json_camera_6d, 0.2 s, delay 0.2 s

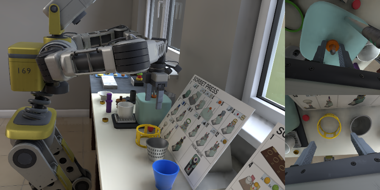R 40 26 981, -8 95 30, 38 30 -87, 87. L 54 -2 1216, -7 95 31, -92 5 -38, 31. Base. Camera 497, 8 -95 -30
{"right": {"position": [0.040, 0.026, 0.981], "rotation": [0.922, -0.046, 0.384, 0.379, 0.303, -0.874], "gripper": 0.087}, "left": {"position": [0.054, -0.002, 1.216], "rotation": [0.381, 0.310, -0.871, -0.922, 0.052, -0.384], "gripper": 0.031}, "base": [0.000, 0.000, 0.000]}

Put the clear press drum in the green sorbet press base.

{"right": {"position": [0.040, 0.026, 0.981], "rotation": [0.922, -0.046, 0.384, 0.379, 0.303, -0.874], "gripper": 0.087}, "left": {"position": [0.055, -0.005, 1.215], "rotation": [0.380, 0.316, -0.869, -0.922, 0.049, -0.385], "gripper": 0.044}, "base": [0.000, 0.000, 0.000]}
